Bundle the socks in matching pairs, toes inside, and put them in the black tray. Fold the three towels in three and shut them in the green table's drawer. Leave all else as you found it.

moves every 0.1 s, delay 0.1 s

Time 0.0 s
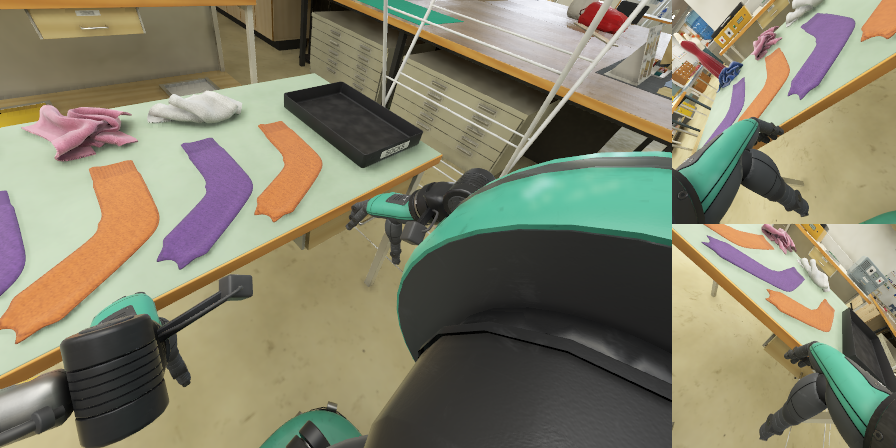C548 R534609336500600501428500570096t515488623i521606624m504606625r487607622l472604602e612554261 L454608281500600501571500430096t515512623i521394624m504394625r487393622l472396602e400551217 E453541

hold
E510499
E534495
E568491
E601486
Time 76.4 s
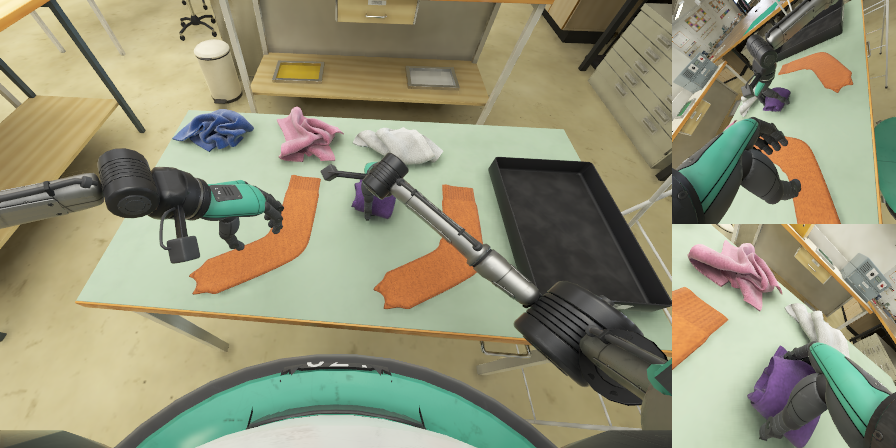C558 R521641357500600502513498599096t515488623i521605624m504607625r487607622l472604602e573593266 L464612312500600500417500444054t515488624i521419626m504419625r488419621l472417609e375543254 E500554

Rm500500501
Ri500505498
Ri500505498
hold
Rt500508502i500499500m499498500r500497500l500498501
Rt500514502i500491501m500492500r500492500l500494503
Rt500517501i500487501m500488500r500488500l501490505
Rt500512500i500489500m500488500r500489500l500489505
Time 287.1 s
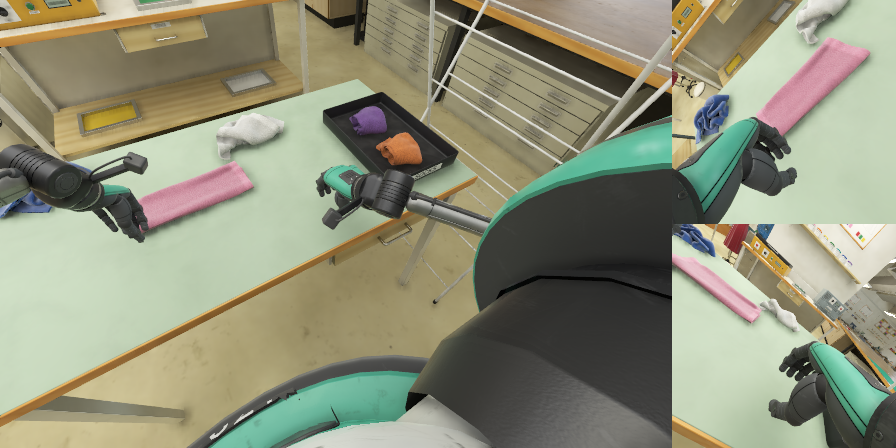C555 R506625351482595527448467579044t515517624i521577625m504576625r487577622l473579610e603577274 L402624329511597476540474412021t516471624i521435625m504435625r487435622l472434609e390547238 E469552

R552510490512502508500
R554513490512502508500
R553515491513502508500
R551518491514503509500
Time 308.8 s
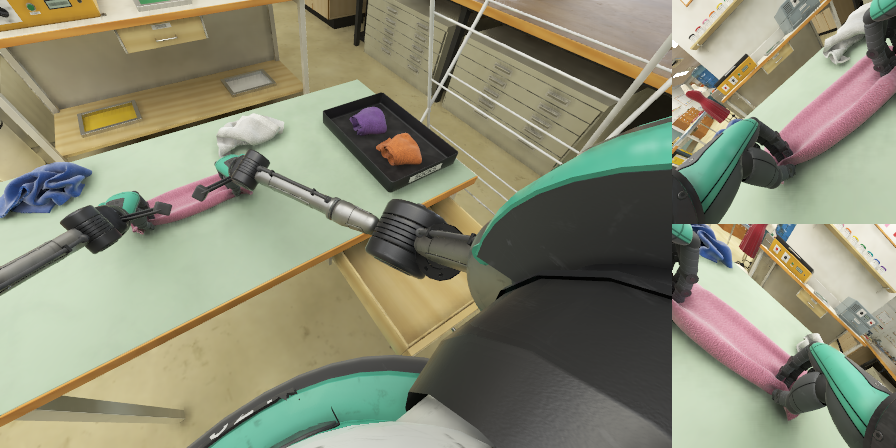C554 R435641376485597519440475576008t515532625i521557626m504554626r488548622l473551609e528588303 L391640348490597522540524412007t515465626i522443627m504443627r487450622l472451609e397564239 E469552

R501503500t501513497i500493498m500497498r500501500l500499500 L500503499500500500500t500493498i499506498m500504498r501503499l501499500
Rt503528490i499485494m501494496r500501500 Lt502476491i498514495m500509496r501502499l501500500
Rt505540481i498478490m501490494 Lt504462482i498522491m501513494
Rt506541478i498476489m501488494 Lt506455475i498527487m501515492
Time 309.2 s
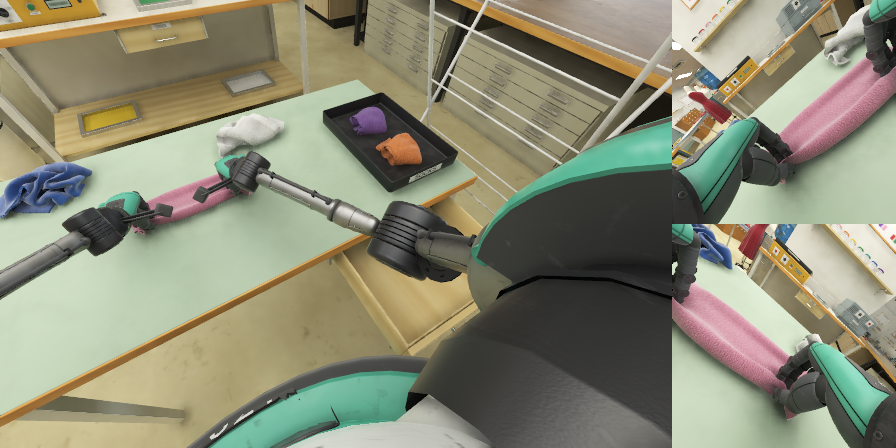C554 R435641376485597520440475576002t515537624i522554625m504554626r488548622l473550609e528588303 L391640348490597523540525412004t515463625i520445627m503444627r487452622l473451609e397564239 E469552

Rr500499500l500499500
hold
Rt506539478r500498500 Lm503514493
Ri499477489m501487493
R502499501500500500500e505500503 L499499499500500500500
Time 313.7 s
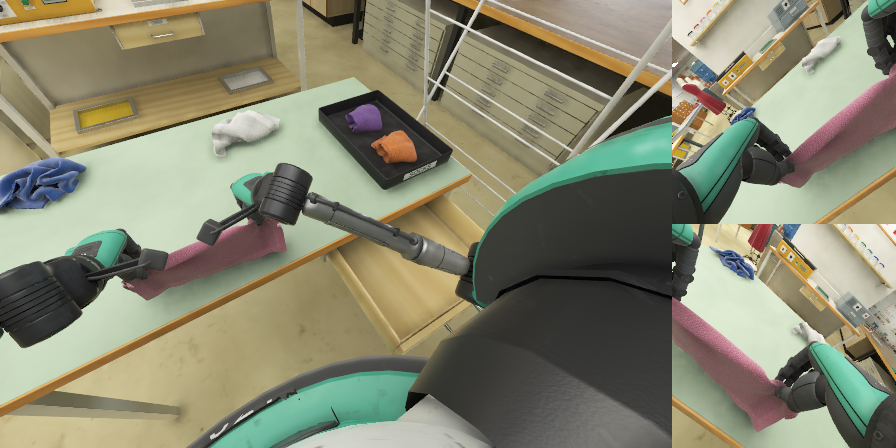C555 R463614331491599512439485578000t514539624i521553626m503554626r488547622l473549609e565597289 L418615303494599513540514410002t515462625i520445627m503445626r488453622l473451609e384551205 E469552

B456474500
B459476500
B465480500
B475485500
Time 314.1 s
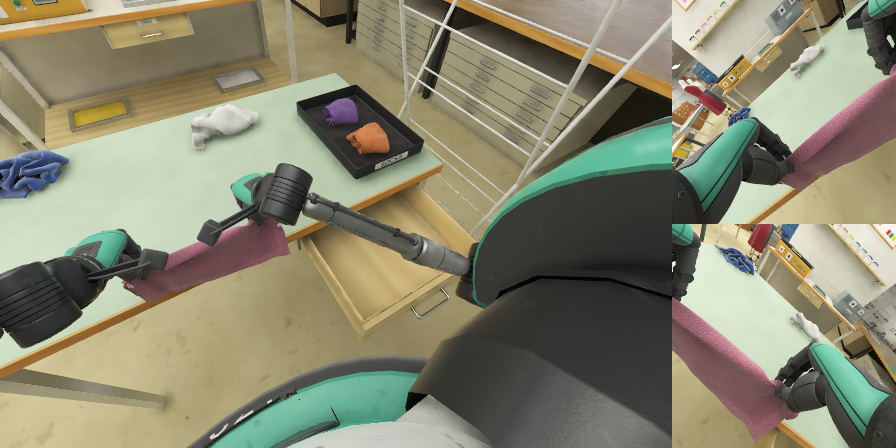C554 R462614332491599512439484578000t514539624i521553626m503554626r488547622l473549609e562597291 L418614303494599514540515410002t515462625i520445627m503445626r488453622l473451609e381551206 E469552

L497501501 B485492500
B495495500
B499491500
B501481500
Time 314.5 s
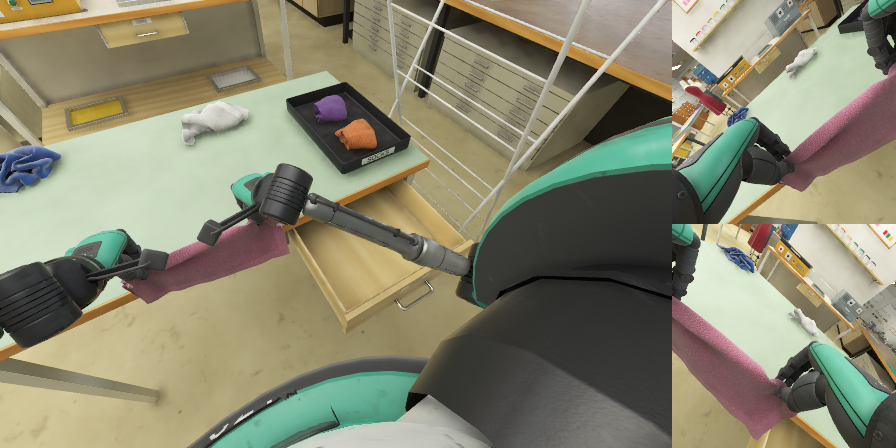C554 R462614332491599513439484578000t514539624i521553626m503554626r488547622l473549609e562597292 L418614303494599514540515410002t515462625i520445627m503445626r488453622l473451609e381551208 E469552

B500472500
B500463499
B500456499
B500450500
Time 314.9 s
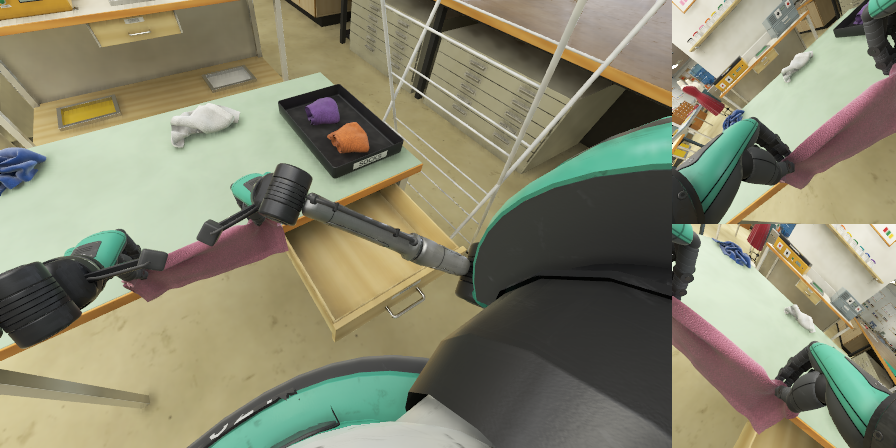C554 R462614332491599512439485578000t514539624i521553626m503554626r488547622l473549609e564597293 L418614303494599514540515410002t515462625i520445627m503445626r488453622l473451609e383551208 E469552

B500446500
B501442499
B501440499
B500439499
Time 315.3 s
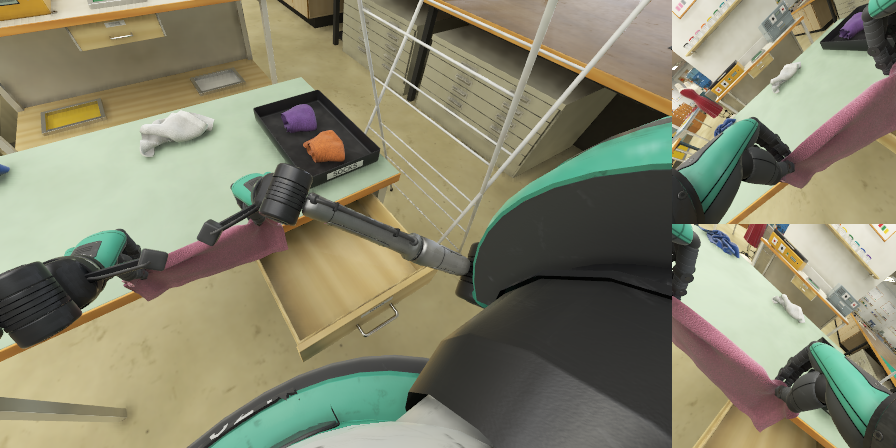C554 R462614331491599512439485578000t514539624i521553626m503554626r488547622l473549609e565597293 L418614303494599514540515410002t515462625i520445627m503445626r488453622l473451609e384551208 E469552

B499440499
B500443500
B500449500
B500455499
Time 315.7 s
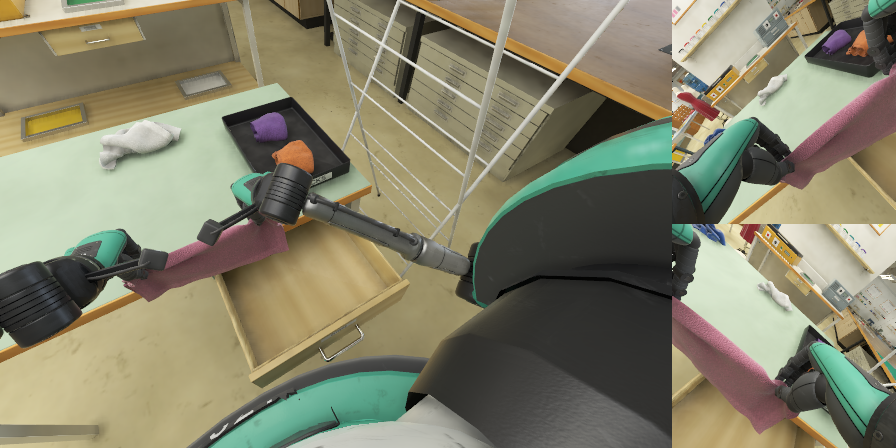C555 R462614331491599512439485578000t514539624i521553626m503554626r488547622l473549609e563597292 L418614303494599514540515410002t515462625i520445627m503445626r488453622l473451609e382551208 E469552

B500461499
B500469500
B500479500
B500488500
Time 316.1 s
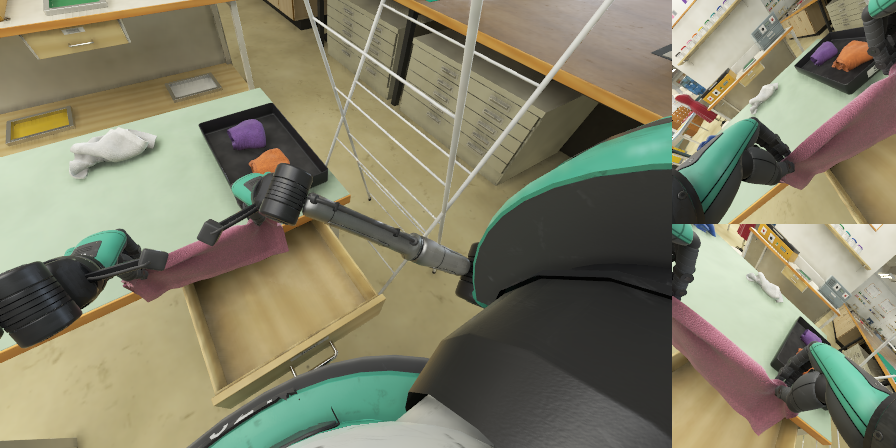C555 R462614331491599512439485578000t514539624i521553626m503554626r488547622l473549609e561597291 L418614303494599513540515410002t515462625i520445627m503445626r488453622l473451609e380551206 E469552

hold
hold
hold
hold
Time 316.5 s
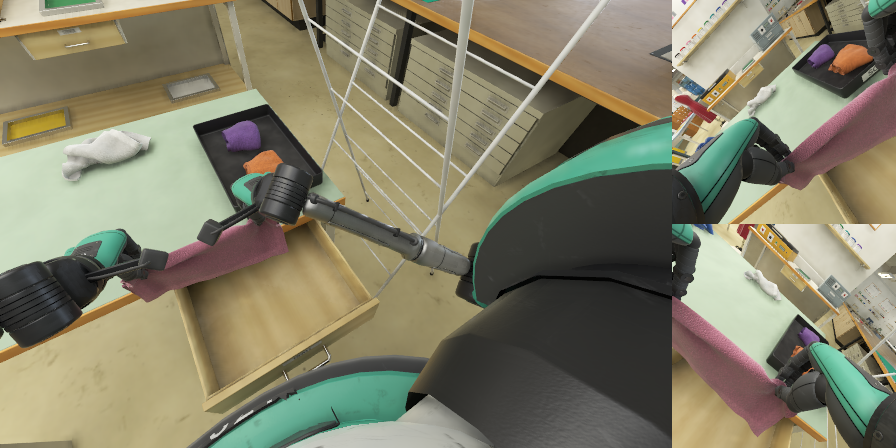C554 R462614331491599512439485578000t514539624i521553626m503554626r488547622l473549609e562597291 L418614303494599514540515410002t515462625i520445627m503445626r488453622l473451609e381551207 E469552

hold
hold
hold
hold
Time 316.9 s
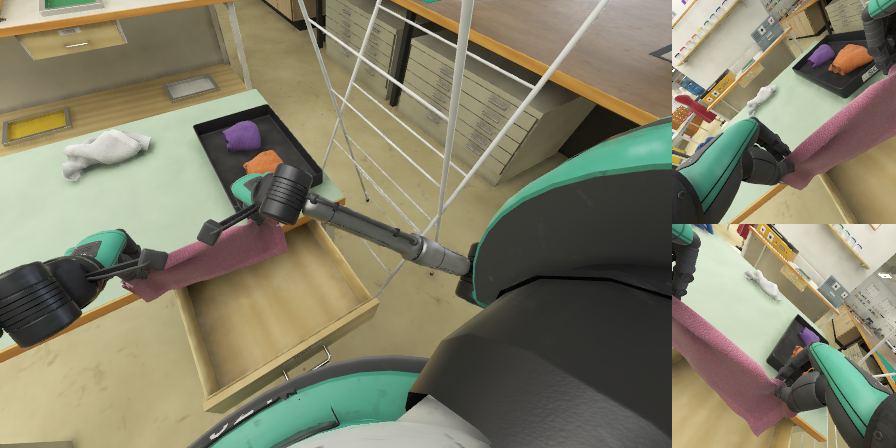C555 R462614331491599512439485578000t514539624i521553626m503554626r488547622l473549609e561597291 L418614303494599514540515410002t515462625i520445627m503445626r488453622l473451609e380551206 E469552

E502500
E521504
E550511
E579518
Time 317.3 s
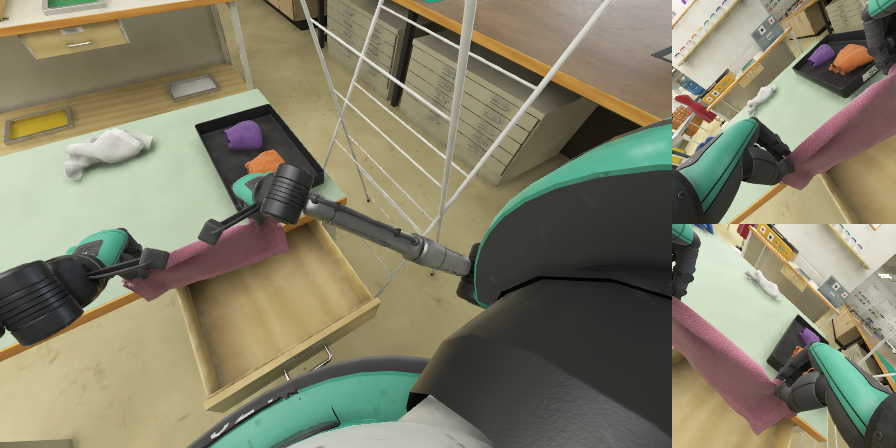C555 R466614333491599513442485580000t514539624i521553626m503554626r488547622l473549609e564597289 L421614306494599514537515408002t515462625i520445627m503445626r488453622l473451609e380551211 E471552

E592521
E583518
E554512
hold
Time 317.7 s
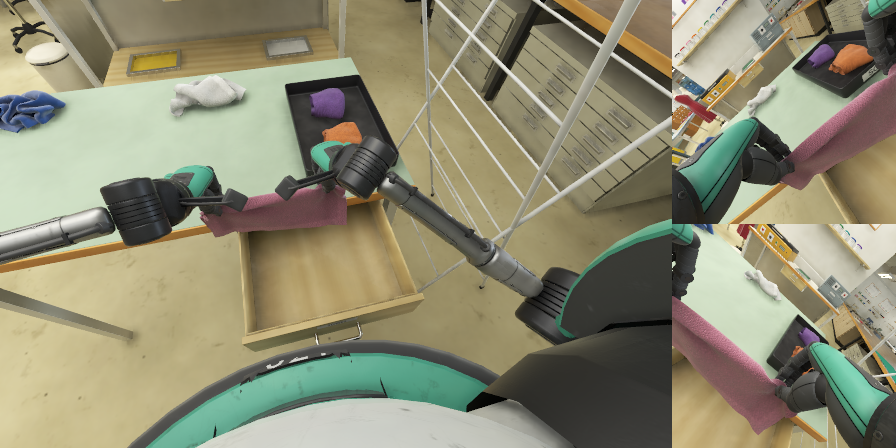C560 R504612339496599515473485595000t514539624i521553626m503554626r488547622l473549609e581595264 L452612329500599515503515401002t515462625i520445627m503445626r488453622l473451609e381549254 E491557

hold
hold
hold
hold
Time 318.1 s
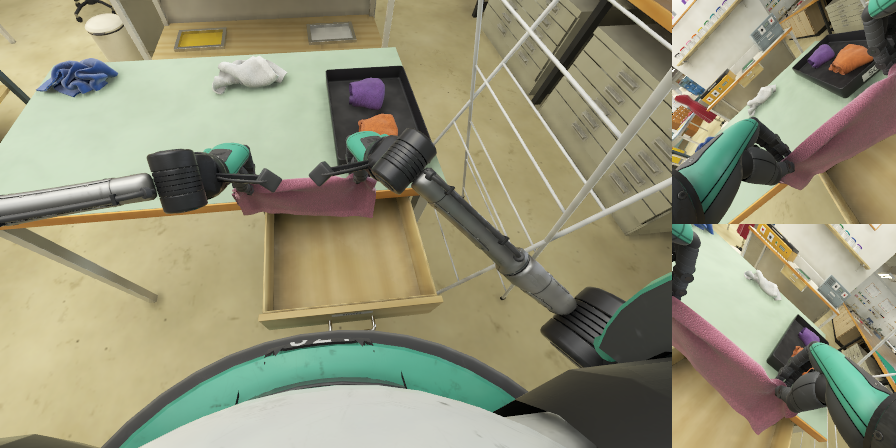C561 R510612339497599515479485596000t514539624i521553626m503554626r488547622l473549609e583595259 L458612332500599515498515401002t515462625i520445627m503445626r488453622l473451609e383549261 E494557

hold
R505501495 L505500496
R511502491 L510502491
R516503486499500500500 L516503486499500500500
R518505483 L518505483
R520507481499499500500 L521507480
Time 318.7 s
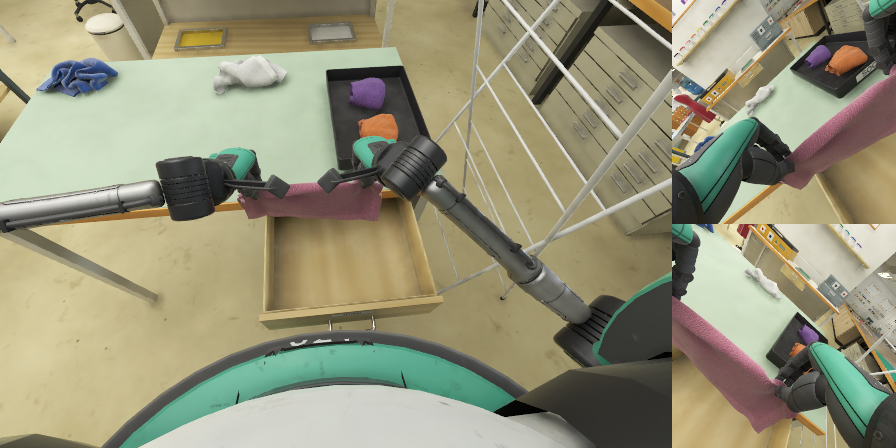C561 R515613334497599514479485597000t514539624i521553626m503554626r488547622l473549609e589593254 L463613328501599514498514401002t515462625i520445627m503445626r488453622l473451609e385551263 E494557

R522509479499499500500 L521510478499500500500
R522511477498500500500 L521512477498500500500
R520514477 L520513477e512512509
R518516477498500499500 L518515477499499501500e513513509
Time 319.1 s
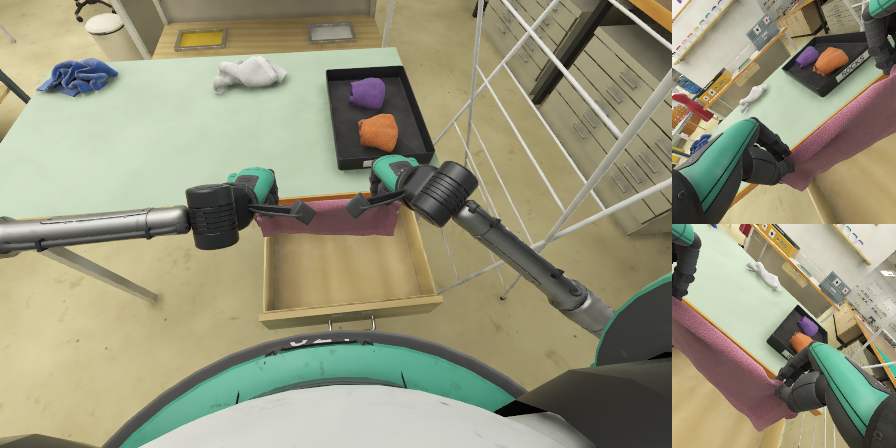C561 R524617325497599513478487597000t514539624i521553626m503554626r488547622l473549609e599589244 L471617319501599513498513401002t515462625i520445627m503445626r488453622l473451609e389557266 E494557

R517517478 L517518478e513515507
R516519479 L515520478498500500500
R514522480498500500500 L513522479
R510525480 L509525480498500500500
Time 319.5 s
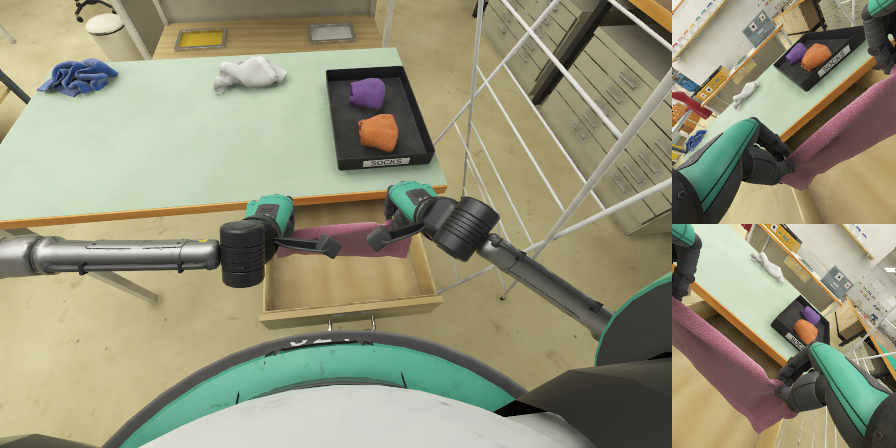C561 R531625316498599511478488597000t514539624i521553626m503554626r488547622l473549609e606583234 L478625310500599511498511401002t515462625i520445627m503445626r488453622l473451609e394563268 E494557

R506527482 L506527482
R503528484499500499500 L503528484499500500500e506512497
R502529485 L501529486499500500500
R501530488498500500500 L501531488498501500500
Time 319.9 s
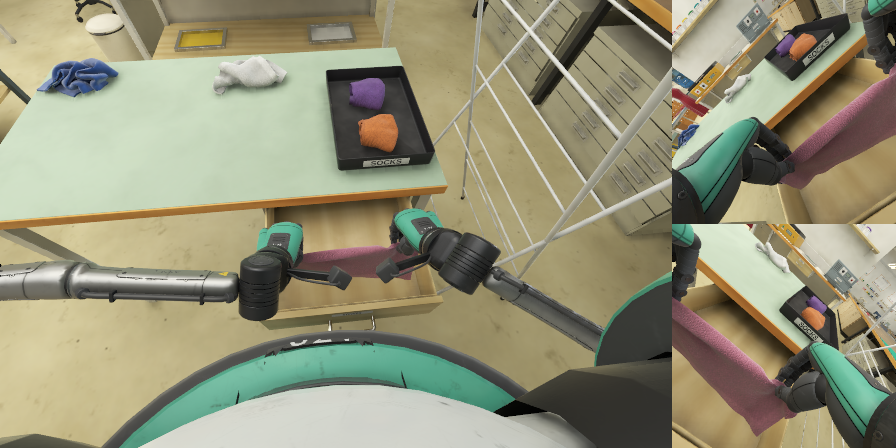C561 R533636309498600510478490597000t514539624i521553626m503554626r488547622l473549609e607582228 L481636303500600510499510400002t515462625i520445627m503445626r488453622l473451609e397569267 E494557

R501532492498500500500 L500532491
R500532499497500499500 L499531499497500500500
R500531505495500499500 L499531506495500500500e508506503
R499528514493500498500 L498529514492500500500e509501508
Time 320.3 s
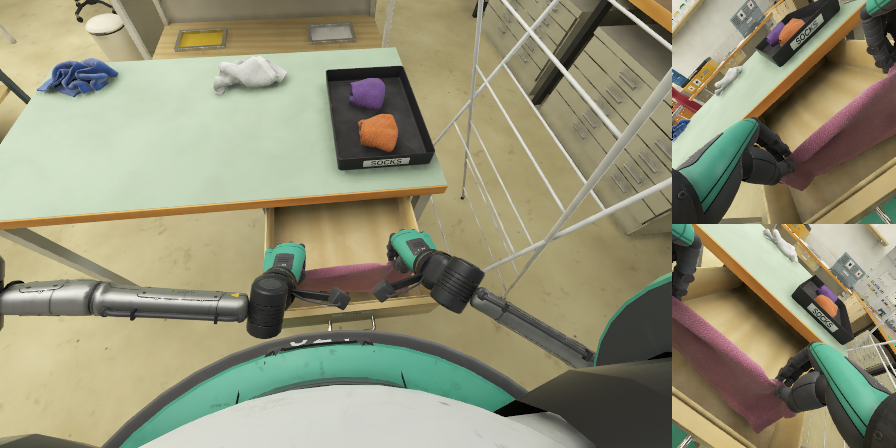C561 R533649307499600506478494597000t514539624i521553626m503554626r488547622l473549609e603585227 L481649300500600506498506400002t515462625i520445627m503445626r488453622l473451609e400574266 E494557

R498526520491500498500 L497526520490500500500e509499510
R498523526489500497500 L497522526488499500500e510497512
R498520529487500497500 L496520529487500500500e511497514
R497517531487500497500 L496517532487500500500e513495516
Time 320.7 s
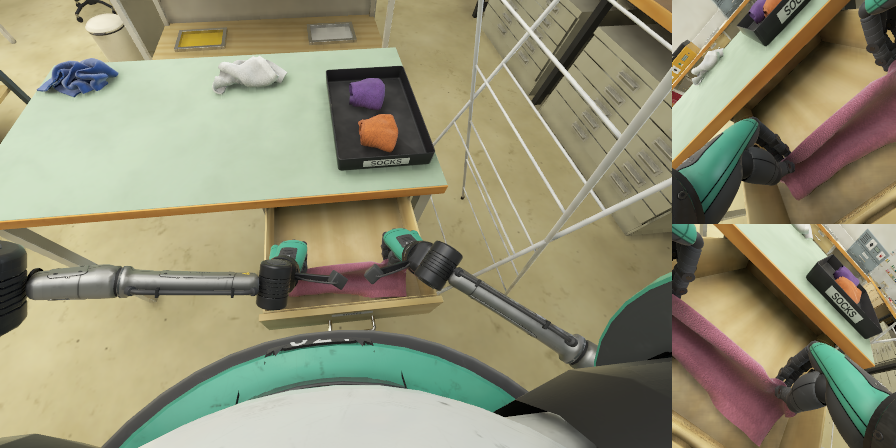C561 R532661315502600492478508597000t514539624i521553626m503553626r488547622l473549609e596591239 L480661308500600491498491400002t516462625i520445626m503445626r488453622l473451609e405573270 E494557

R497517531486500497500 L496516532486500500500
R498515529487500497500 L496514530487499500500
R498513526489500497500 L497513527489499500500
R498511521492500498500 L497510522492500500500
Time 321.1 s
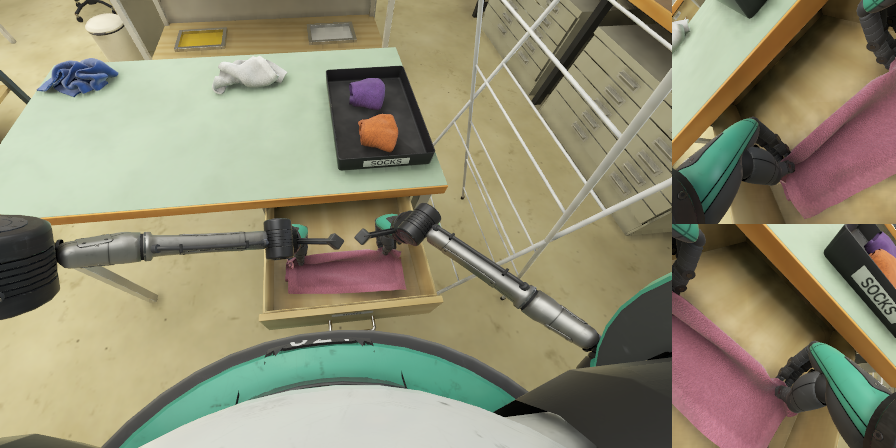C561 R531668326506596473479527594000t514539624i521553626m503553626r488547622l473549609e586595253 L479668319499596473499473404002t516462625i521446626m503446626r488453622l473451609e412572276 E494557

R499508516495500499500 L497507517494500500500
R500504509497500499500 L498504510
hold
hold
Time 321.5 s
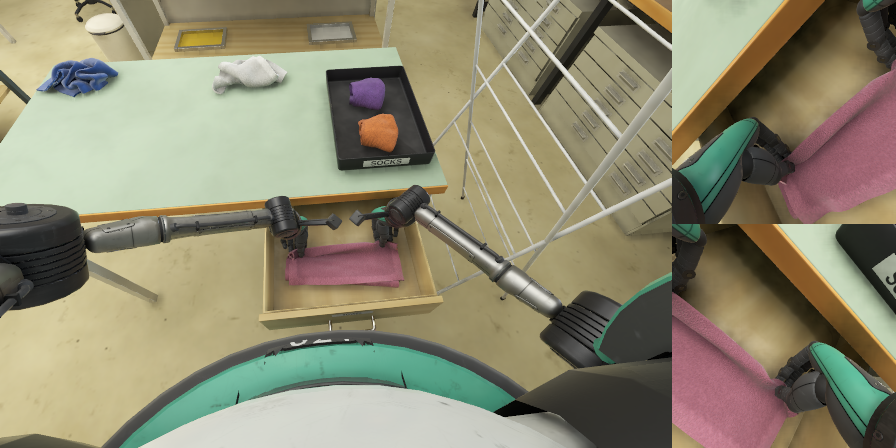C561 R530671331508594466479535591000t514539624i521553625m503553626r488547622l473549609e582595259 L478671324499594465499465406002t516462625i520446626m503446626r488453622l473451609e416573278 E494557

hold
R501500501t506535482i498480490m502489494r500502500l499501500 L499500501t504460479i499522489m501511494r500498500l499498501
Rt504518492i499493496m501498497r500508500l498508501 Lt502479490i500509495m501502497r499492501l498492501
R501500500501500500500t501498499i499507499m500508499r500515500l499517501 L499500501501500500500t500501498i500494499m501493499r500485501l499486501
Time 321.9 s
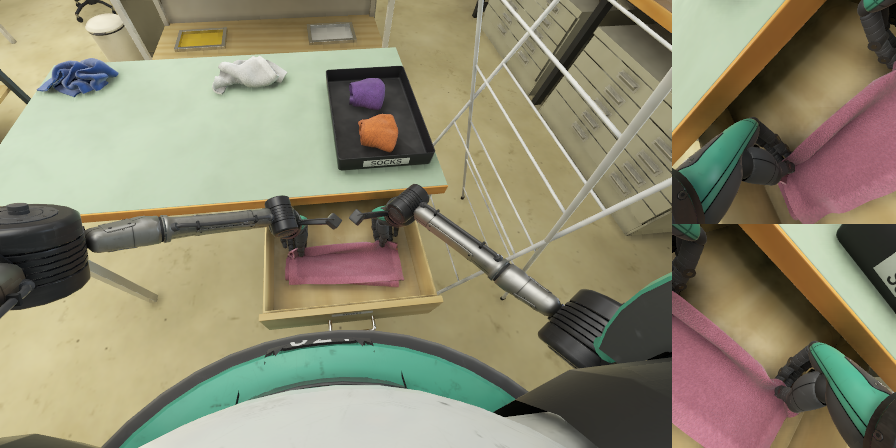C561 R531671331508594466479534592000t515539624i522554625m505554626r488549622l472551610e582595259 L478671324499594466499466406002t516462625i521445626m503445626r487450622l472449610e416573278 E494557

R500499500503500501500t500490501i499512500m499511500r500518501l500514500 L499500500502500500500t499510499i500490499m501490500r500482501l500484500
R500499501504500501500t501487501i500511500m500511500r500511500 L499499500504500500500t499511499i500490499m500491500r501489500l501491500
R500498502506500502500t500489501m500506500r500505500l501505499 L500498502507500500500t499511500i500492499m500494500r500495499l501494499
R499497503509500502500t500496500i500502500m500502500 L500497504510500500500t500504500i500498500m500498500
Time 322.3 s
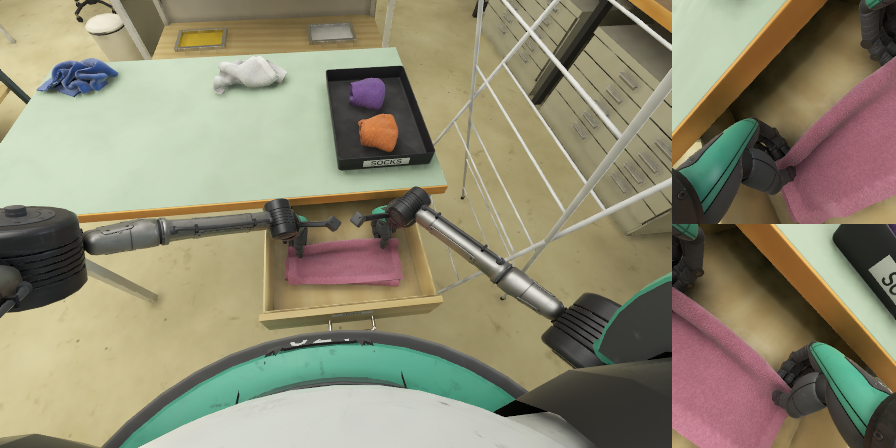C561 R531671332506596472479529593024t515528624i521567625m504566625r488565622l472566609e583595257 L478671325499596471499471404023t515472624i521434625m504434625r488434622l472434610e414573277 E494557

R499496505512500503500t500501500i500499500m500499500 L500496505512500500500t500500501e493500496
R499493505515500503500 L499493505514500500500m500501500e492500495
R500490504516500504500t500501500 L499490504516501500500i500501500e490502492
R500486500516500504500 L500486500517501499500t500499500e488503489
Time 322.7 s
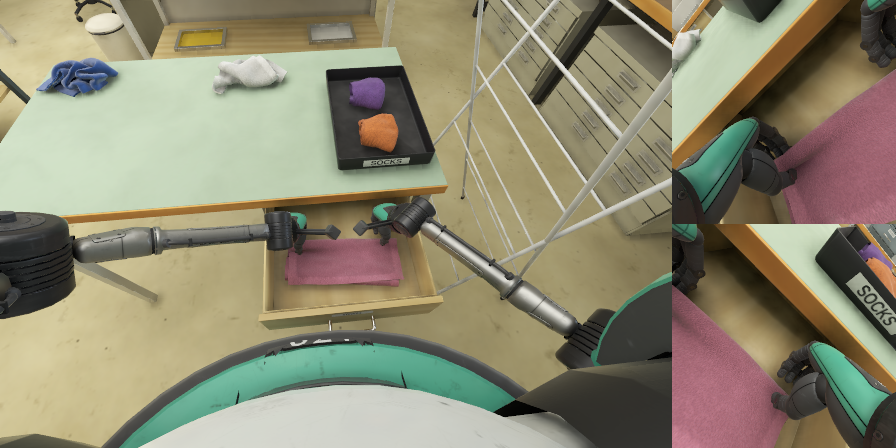C561 R530668334502600491478509597022t515528624i521566625m504565625r488565622l473568609e587595250 L478668328499600491498491400023t515472625i521434625m504434625r487434622l472432609e411573275 E494557

R500483496516500504500 L501483495517500499500e487503488
R501482490516500504500 L501482490517500500500
R502483485516500504500 L501484485516500500500
R502488483516500503500 L502488483515500500500
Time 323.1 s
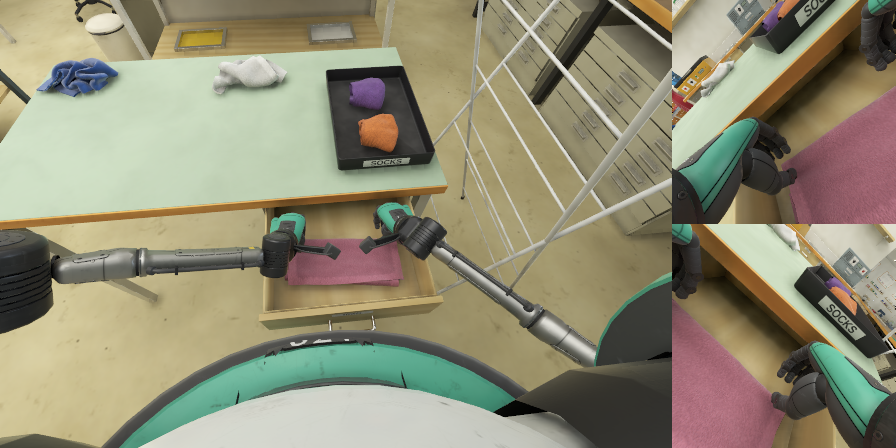C561 R531661332496599514478485597022t515528624i521566625m504565625r488565622l473568609e591595238 L478661326500599515498515401023t515472625i521434625m504434625r487434622l472432609e406575270 E494557

R502492484514500503500e501499466 L502492483514500500500
R501497489508500502500 L501497489509500500500
hold
hold
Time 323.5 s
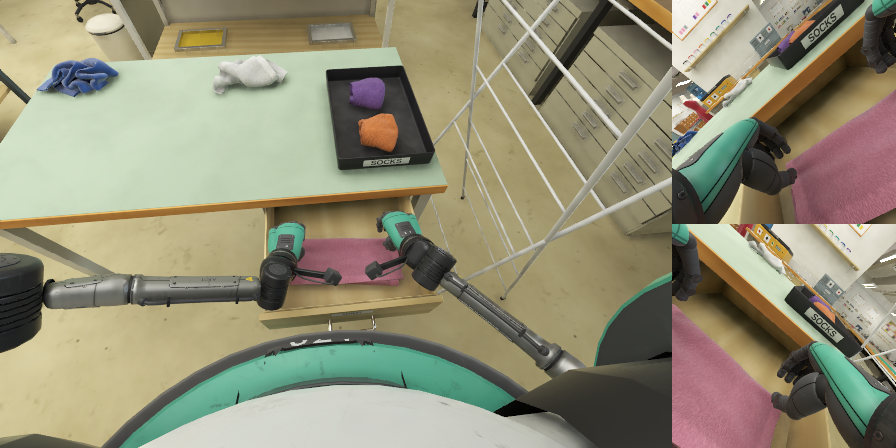C561 R531658328494596527479472594022t515528624i521566625m504565625r488565622l473568609e591594229 L478658322501596528498528404023t515472625i521434625m504434625r487434622l472432609e405578266 E494557

L500500500
hold
hold
R500499498
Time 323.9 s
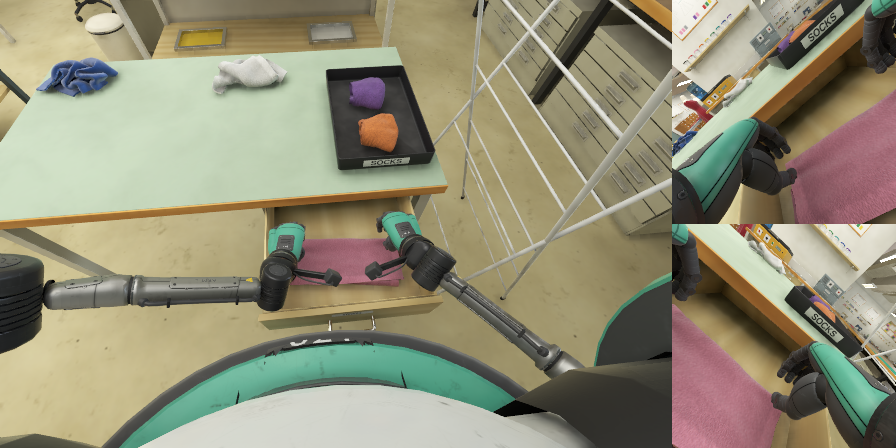C561 R531659328494596527479473594022t515528624i521566625m504565625r488565622l473568609e591594229 L478658321500596528498528404023t515472625i521434625m504434625r487434622l472432609e405578266 E494557

L500499499
R500500499
hold
hold
R501500495499498500500t500494500i500506500m500506500r500507500l500506500 L499500496498501500500t500506500i500494500m500494500r500494500l500494500
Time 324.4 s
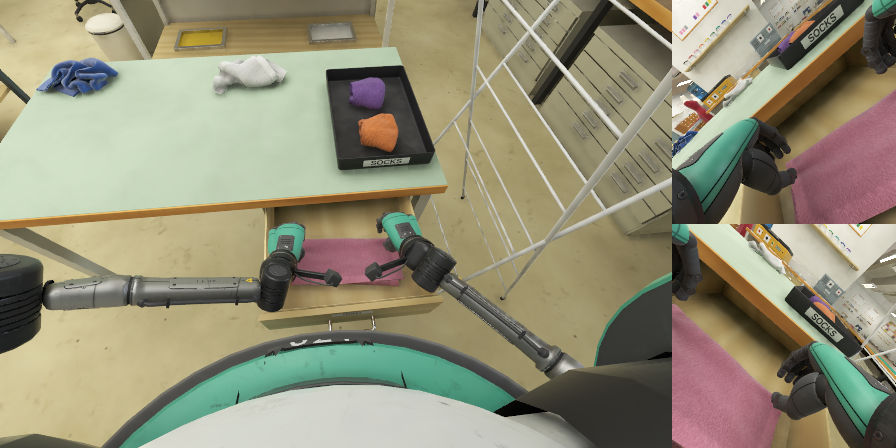C561 R531658327494596527479473594022t515528624i521566625m504565625r488565622l473568609e591594229 L478658321500596528498528404023t515472625i521434625m504434625r487434622l472432609e404577266 E494557

R503500489497496499500t500488500i500511500m500512500r500511500l500511500 L498500492496502500500t500511500i500489500m500489500r500489500l500489500
R505500483495494498500i500510500r500511500l500510500 L497501488494503500500t500511500i500489500m500489500r500489500l500490500
R506501480494493498500i500506500l500506500 L497502485493503500500i500494500l500493500
R508503477492491498500 L498504482492504501500e493493500
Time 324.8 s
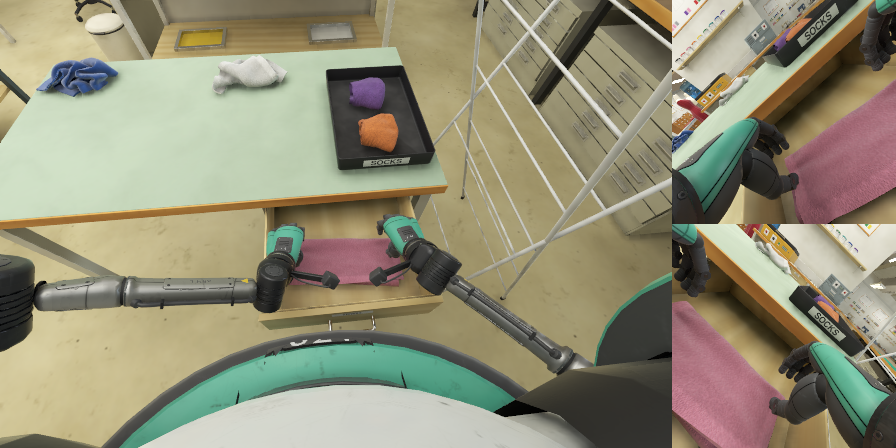C561 R532659322494597522472478593043t515518624i521576625m504576625r487576622l473579609e598590229 L478659317501598522495522402043t515482625i521424625m504424625r487423622l472422609e402576265 E494557

R509504476491490497500 L498506481491505501500l500499500e494492501
R508505477492488497500 L499509482492507501500
R507508480493486497500 L500511483494508500500
R506510484493486497500 L499514487497507500500
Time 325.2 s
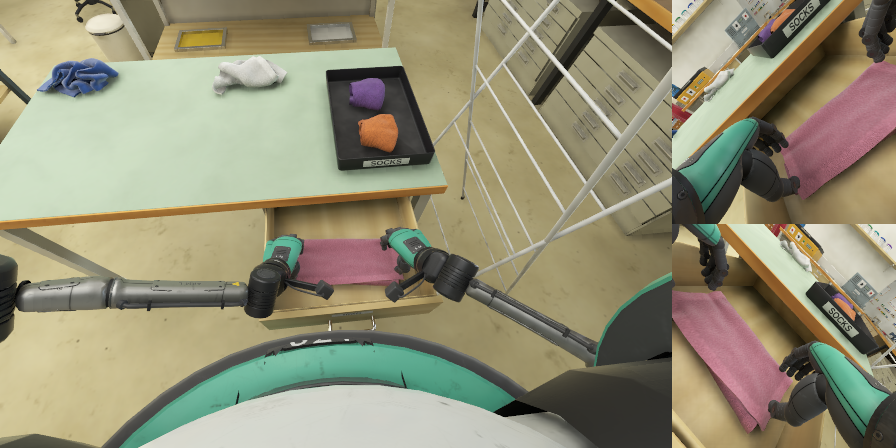C561 R536661312496599510457489590046t515516624i521577625m504577625r487578622l473580609e608582234 L477662309501599511487511401046t515484625i521423625m504422625r487422622l472420609e400574264 E494557

R506511489494488497500 L499514492498505500500
R504512493497492499500 L499513495
R502512496499495500500 L499511498499501500500
R500508498 L500507499
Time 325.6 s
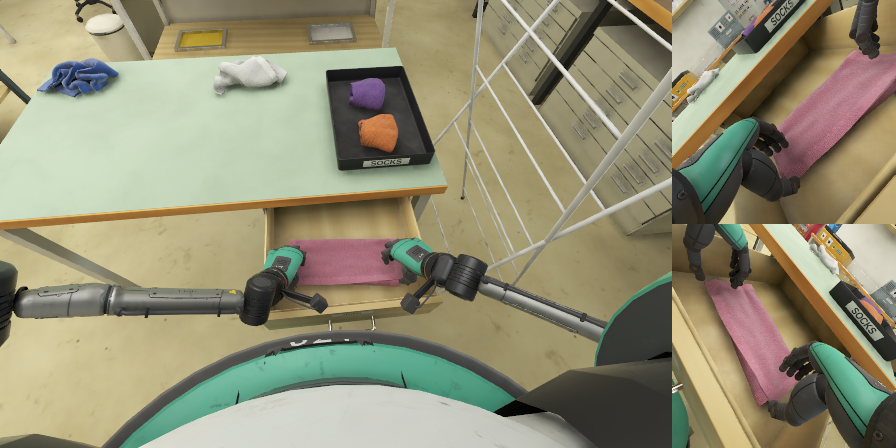C561 R537666308498600504444496583046t515516624i521577625m504577625r487578622l473580609e610578239 L477668306502600508481508402046t515484625i521423625m504422625r487422622l472420609e400576263 E494557

hold
hold
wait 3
R500500500 L500499501
hold
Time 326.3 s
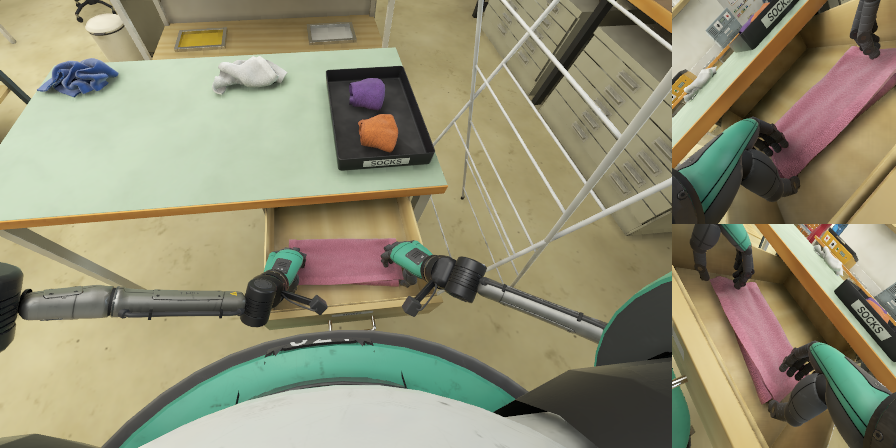C561 R537667308497600503443496582046t515516624i521577625m504577625r487578622l473580609e610579239 L477669306502600507481508402046t515484625i521423625m504422625r487422622l472420609e400576263 E494557

L500500501
hold
hold
R501504501504500502500
R501508501507500505500
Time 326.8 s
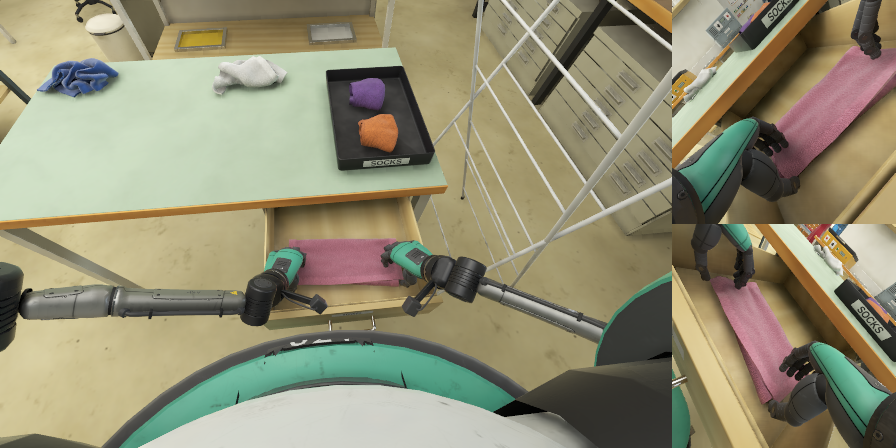C561 R537667308497600504443495582046t515516624i521577625m504577625r487578622l473580609e610579238 L477669306502600507481508402046t515484625i521423625m504422625r487422622l472420609e401576263 E494557

R501510501507500505500
R501508503505500504500
R500504506
R498500509501500500500
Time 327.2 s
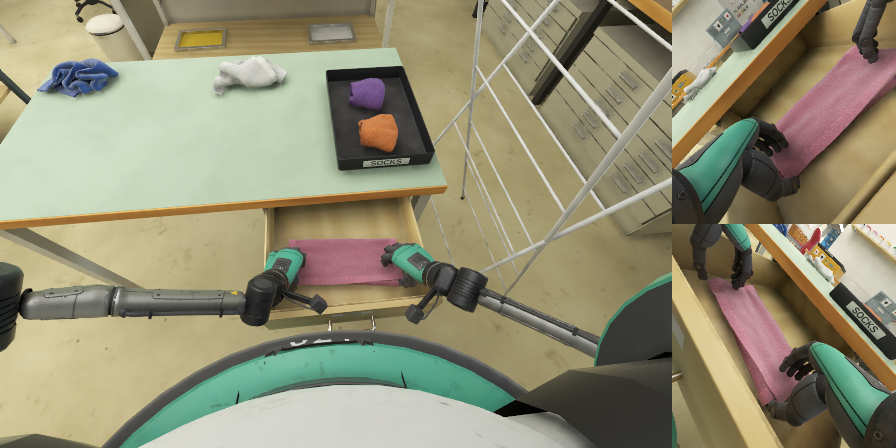C561 R538671309491599512444485581046t515516624i521577625m504577625r487578622l473580609e607582235 L477669306502600507481508402046t515484625i521423625m504422625r487422622l472420609e401576264 E494557

R496497510498500498500
R494495508495500496500
R494494508494500495500
R493494506494500496500
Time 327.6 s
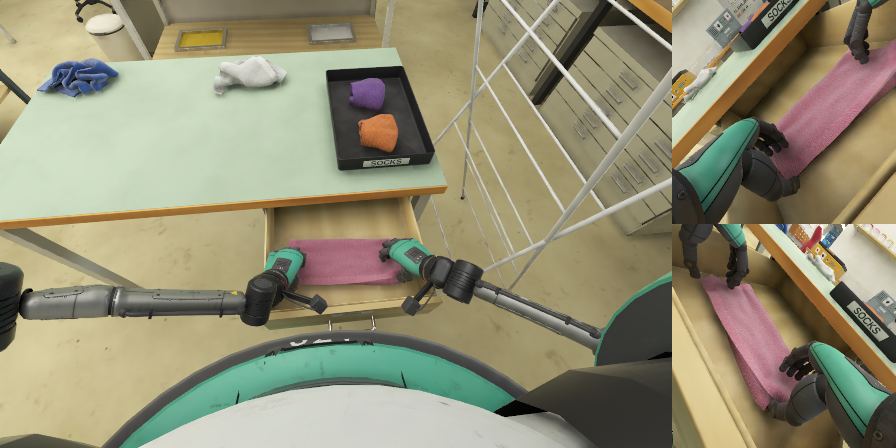C561 R536670313494599508443490582046t515516624i521577625m504577625r487578622l473580609e607582241 L477669306502600507481508402046t515484625i521423625m504422625r487422622l472420609e401576263 E494557

R496496503495500497500
R498498501
hold
hold
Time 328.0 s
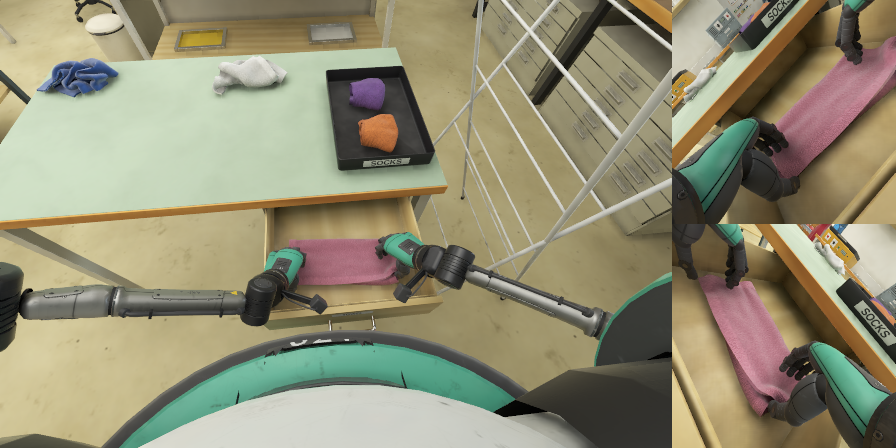C561 R535669314498600503443496582046t515516624i521577625m504577625r487578622l473580609e607581244 L477669306502600507481508402046t515484625i521423625m504422625r487422622l472420609e401576263 E494557

hold
R501500499t500503500i500497500m500498500r500497500l500498500e502498503
R501500498499500499500t500506500i500495500m500496500r500495500l500496500
R502500499i500495500m500496500r500494500l500496500
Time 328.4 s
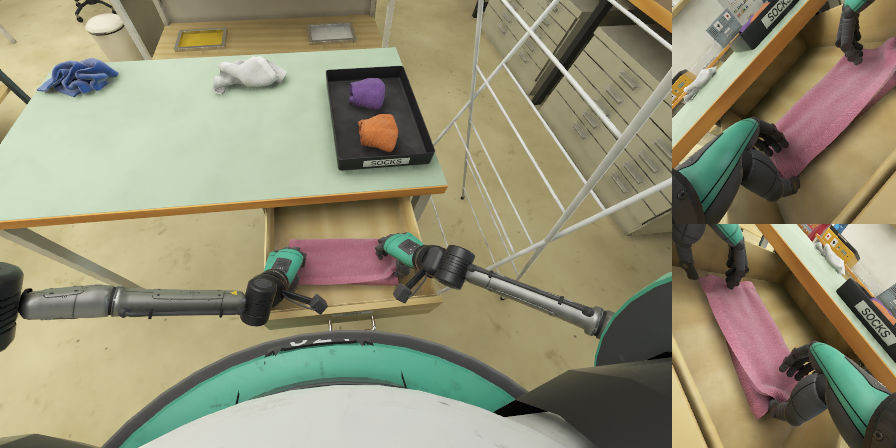C561 R535668313498600503443497582041t515519624i521574625m504575625r487575622l473578609e608581245 L477669306502600507481508402046t515484625i521423625m504422625r487422622l472420609e401576263 E494557

R501500498t500504500i500495500m500496500r500494500l500496500
R501500498t500504500i500495500m500496500r500494500l500496500
R501500497i500495500m500496500r500494500l500496500
R502500498t500504500i500495500m500496500r500494500l500495500
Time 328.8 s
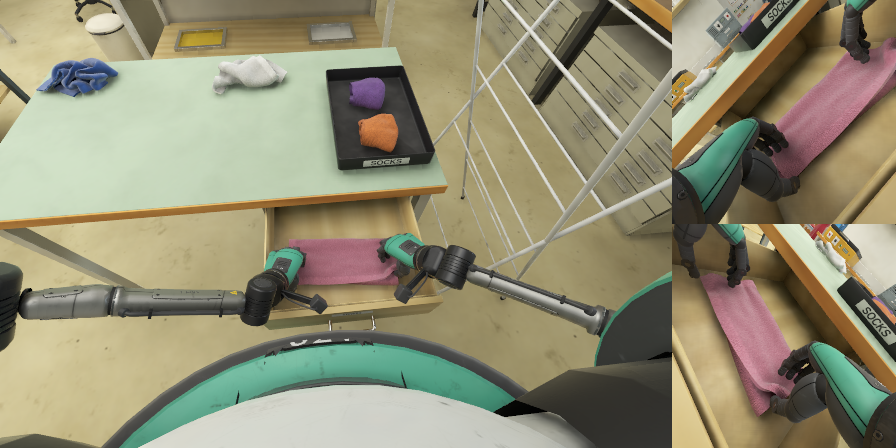C561 R535669313499600502443498582030t515524624i521568625m504570625r488568622l473573609e608580245 L477669306502600507481508402046t515484625i521423625m504422625r487422622l472420609e400576263 E494557

R502500498t500504500i500495500m500496500r500494500l500495500
R501500498t500504500i500495500m500496500r500494500l500495500
R501500498t500504500i500495500m500496500r500494500l500495500
R501500498t500504500i500495500m500496500r500494500l500495500
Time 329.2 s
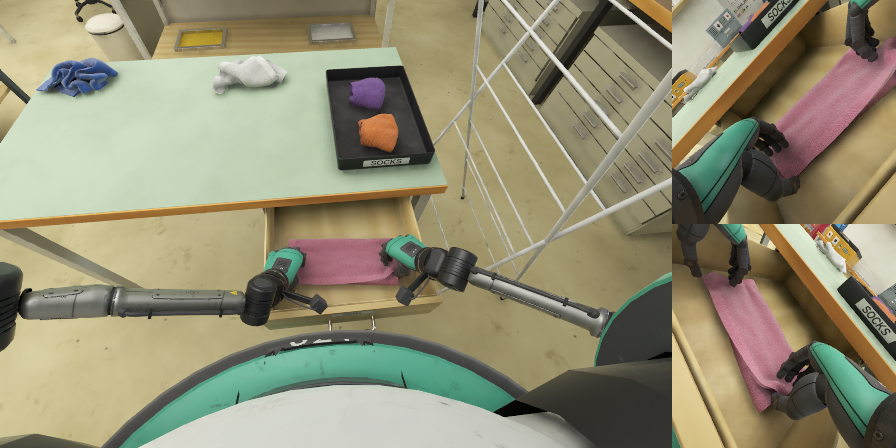C561 R536669312499600502443498582020t515528624i521562625m504565625r487560622l473567609e608580244 L477669306502600507481508402046t515484625i521423625m504422625r487422622l472420609e400576263 E494557

R502500498t500504500i500495500m500496500r500494500l500495500
R502500498t500505500i500495500m500496500r500494499l500495500
R501499498t500505500i500495500m500496500r500494499l500495500
R501499498t500505500i500494500m500496500r500494500l500495500
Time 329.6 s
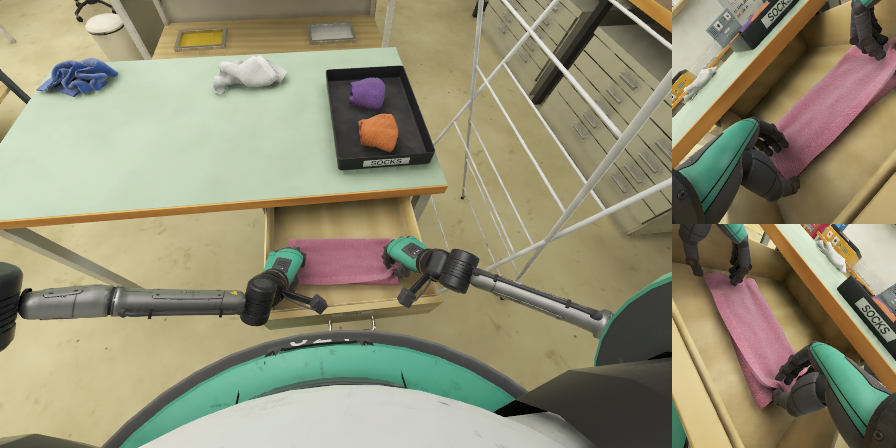C561 R537669311499600502443498582010t515533625i521556626m504560625r487553621l473560609e609579244 L477669306502600507481508402046t515484625i521423625m504422625r487422622l472420609e400576263 E494557

R501500498t500505500i500494500m500496501r500495500l500495500
Rt500506500i500493499m500496501r500496500l500495500
Rt500507500i500492498m500495500l500495500
Rt500508499m500494499l500495500
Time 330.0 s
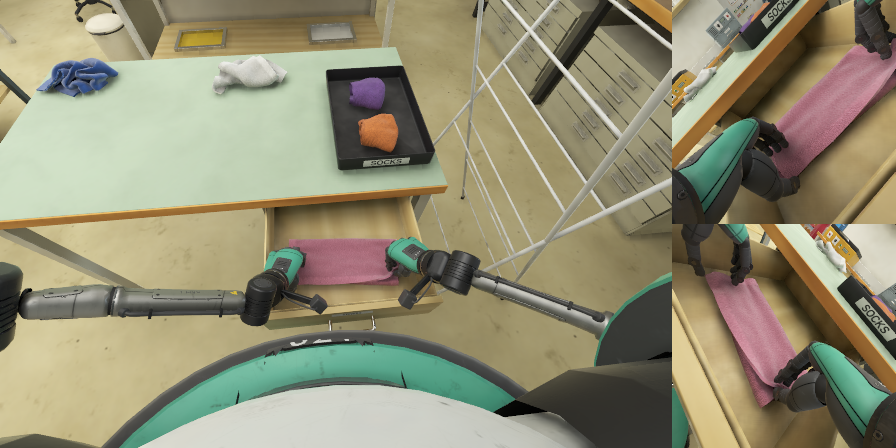C561 R537669310499600502443498582004t515536626i522553626m504556626r487547622l473554609e609579243 L477669306502600507481508402046t515484625i521423625m504422625r487422622l472420609e400576263 E494557

Rt500504499i499496499m500493499l500495500
Rm500494499
Ri499496499m500493499
Rt502522493i499488496m500496497
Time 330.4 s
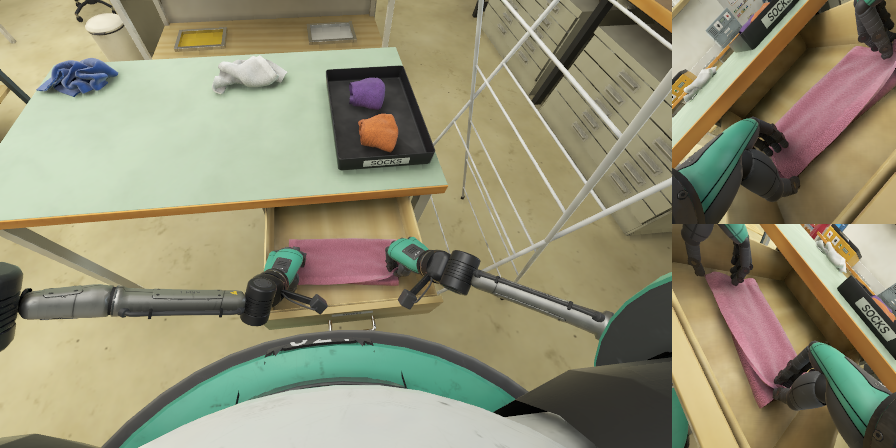C561 R537669311499600502443498582002t515534626i521552626m504550627r487547622l473549609e609579243 L477669306502600507481508402046t515484625i521423625m504422625r487422622l472420609e400576263 E494557

Rt504537484i498481492m501492495
R500499499t506547475i497475488m501489493
R500496500500501500500i496475487
R499492501500502500500
R498488501501502501500i497475487
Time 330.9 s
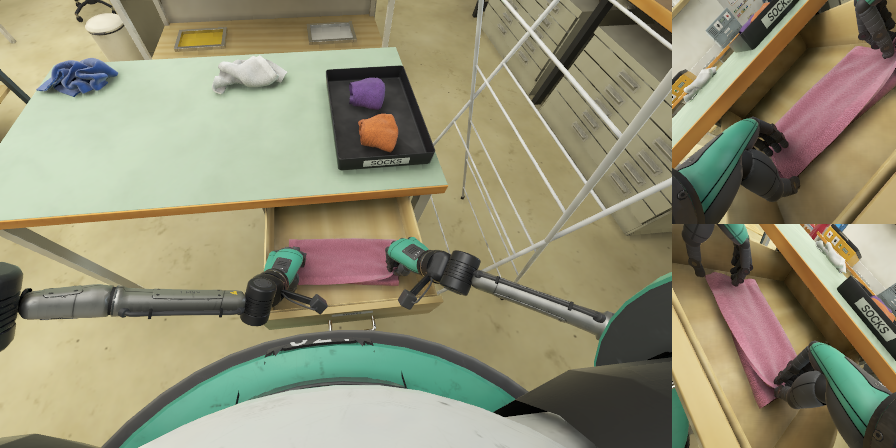C561 R537668311499600502444497583000t513539625i522551626m501551626r487547622l473549609e609579243 L477669306502600507481508402046t515484625i521423625m504422625r487422622l472420609e400576263 E494557

R497486501501503501500
R497484501502503501500
R496482501502504501500
R496483501503503502500
